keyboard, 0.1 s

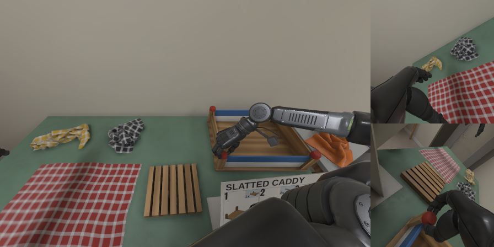R 165 502 321, -1 100 1, -96 -1 -26, 27, tips 15 25 124, 24 67 125, 6 67 125, -10 43 56, -22 42 51. L -480 313 147, 0 100 1, 26 1 -97, 96, tips 15 12 123, 21 -106 124, 4 -106 125, -13 -107 122, -28 -104 102. Base. Head -25 45. Camera 627, 0 70 71, 100 0 0

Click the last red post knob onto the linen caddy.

R> x15
